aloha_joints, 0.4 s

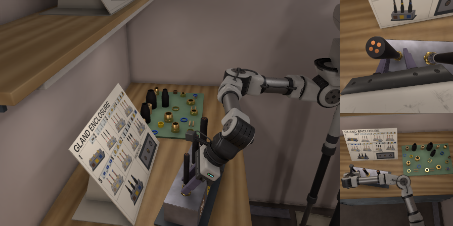R joints -14 98 -88 85 -117 92 88, 679 502 115, 56 10 -82, 17 -98 0, 37. Torso joints 627. Base. Camera 563 1127 708, 22 -84 -49, -97 -24 -1
[-0.244, 1.711, -1.542, 1.487, -2.044, 1.602, 1.536, 0.33, 0.627, 0.000, 0.000, 0.000]

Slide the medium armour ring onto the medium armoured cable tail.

[-0.231, 1.717, -1.505, 1.556, -2.037, 1.659, 1.570, 0.33, 0.630, 0.000, 0.000, 0.000]
